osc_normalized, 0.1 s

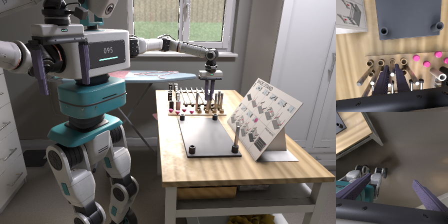R 260 -280 365, 0 0 -100, 0 -100 0, 128. L 337 605 103, 0 1 -100, -77 -64 0, 18. Base. Camera 874 -697 553, -50 79 -36, 84 54 2

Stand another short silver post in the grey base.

[0.000, 0.000, 0.000, 0.000, 0.000, 0.000, -1.00, -0.002, 0.000, -0.003, 0.000, 0.000, 0.000, 0.99, 0.000, 0.000, 0.000]
